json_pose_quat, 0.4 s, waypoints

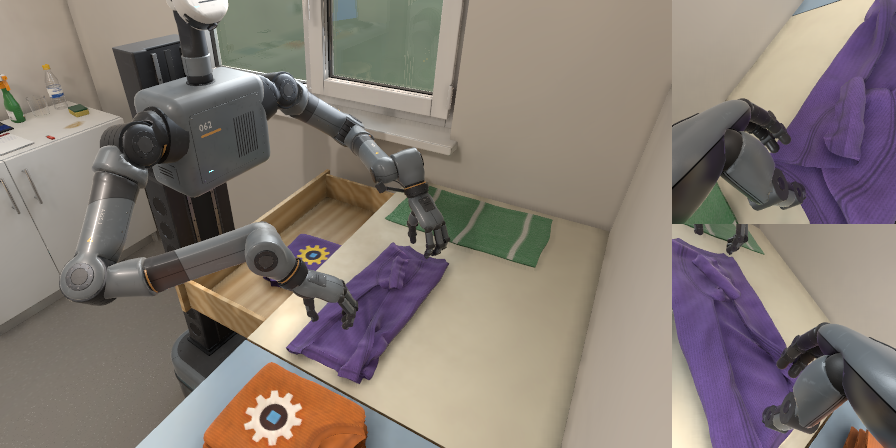R 533 -130 212, 6 4 -100, 79 61 7, 48, tips 17 14 124, 26 79 125, 6 79 125, -15 79 121. L 563 228 190, -1 1 -100, -93 36 1, 50, tips 17 -14 124, 27 -80 125, 6 -80 125, -15 -79 121. Base. Camera 957 -645 911, -51 65 -57, 80 61 -2
{"right": {"position": [0.533, -0.130, 0.212], "rotation": [0.016, 0.439, 0.898, 0.031], "gripper": 0.048, "thumb": [0.017, 0.014, 0.124], "index": [0.026, 0.079, 0.125], "middle": [0.006, 0.079, 0.125], "ring": [-0.015, 0.079, 0.121]}, "left": {"position": [0.563, 0.228, 0.190], "rotation": [0.003, 0.564, -0.826, -0.006], "gripper": 0.050, "thumb": [0.017, -0.014, 0.124], "index": [0.027, -0.080, 0.125], "middle": [0.006, -0.080, 0.125], "ring": [-0.015, -0.079, 0.121]}, "base": [0.000, 0.000, 0.000]}

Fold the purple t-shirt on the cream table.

{"right": {"position": [0.527, -0.076, 0.214], "rotation": [0.012, 0.337, 0.941, 0.027], "gripper": 0.040, "thumb": [0.017, 0.019, 0.123], "index": [0.026, 0.072, 0.125], "middle": [0.006, 0.073, 0.124], "ring": [-0.015, 0.073, 0.121]}, "left": {"position": [0.571, 0.230, 0.192], "rotation": [0.006, 0.459, -0.889, -0.004], "gripper": 0.039, "thumb": [0.017, -0.019, 0.124], "index": [0.026, -0.073, 0.125], "middle": [0.006, -0.074, 0.125], "ring": [-0.015, -0.074, 0.121]}}
